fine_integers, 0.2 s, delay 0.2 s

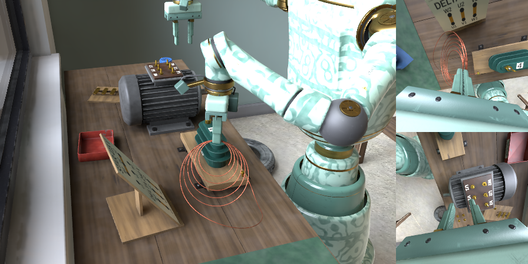R 446 -278 301, 0 -1 -100, 100 -1 0, 34. L 494 205 213, 0 0 -100, -42 -91 0, 1. Base. Camera 788 1015 716, -25 -83 -49, -96 29 0
44643,-27820,30117,22223,22104,-4,3384,49410,20512,21251,30681,-6734,75,128,0,0,0

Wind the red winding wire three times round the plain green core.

44639,-27835,30104,22228,22108,4,3384,53075,15538,28390,31077,-4348,10,0,1,5,-1
